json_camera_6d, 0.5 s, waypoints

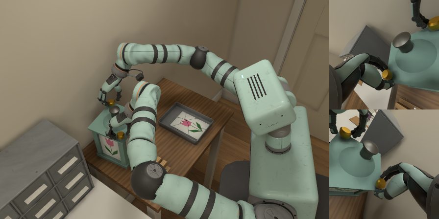R -202 -33 1124, 0 68 73, -86 37 -35, 34, tips 13 16 104, 20 63 105, 5 62 106. L -151 86 1013, 0 69 73, 97 -18 17, 34, tips 13 -16 104, 20 -62 105, 6 -63 106. Base. Camera 990, 0 -69 -72
{"right": {"position": [-0.202, -0.033, 1.124], "rotation": [0.510, 0.627, -0.589, -0.860, 0.371, -0.350], "gripper": 0.034, "thumb": [0.013, 0.016, 0.104], "index": [0.020, 0.063, 0.105], "middle": [0.005, 0.062, 0.106]}, "left": {"position": [-0.151, 0.086, 1.013], "rotation": [-0.249, -0.704, 0.665, 0.969, -0.182, 0.170], "gripper": 0.034, "thumb": [0.013, -0.016, 0.104], "index": [0.020, -0.062, 0.105], "middle": [0.006, -0.063, 0.106]}, "base": [0.000, 0.000, 0.000]}

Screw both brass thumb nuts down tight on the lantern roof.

{"right": {"position": [-0.202, -0.031, 1.124], "rotation": [0.660, 0.549, -0.512, -0.751, 0.474, -0.460], "gripper": 0.034, "thumb": [0.013, 0.016, 0.104], "index": [0.020, 0.063, 0.105], "middle": [0.005, 0.063, 0.106]}, "left": {"position": [-0.152, 0.085, 1.011], "rotation": [-0.429, -0.654, 0.623, 0.903, -0.306, 0.300], "gripper": 0.034, "thumb": [0.013, -0.016, 0.104], "index": [0.020, -0.062, 0.105], "middle": [0.006, -0.064, 0.106]}, "base": [0.000, 0.000, 0.000]}
